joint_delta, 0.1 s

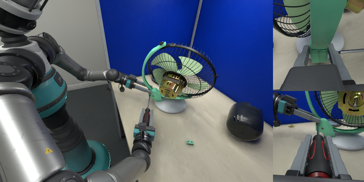R joints 59 63 -106 94 -142 -46 27, 420 -118 78, 46 89 1, 88 -46 -7, 30. L joints 18 33 -40 118 6 -44 32, 495 37 90, 84 -42 -35, -45 -89 0, 38. Torso joints 156. Camera 256 -515 507, 22 78 -58, 95 -30 -3

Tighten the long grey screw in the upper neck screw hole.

R464500555492447506243470 L502503497500508507498488
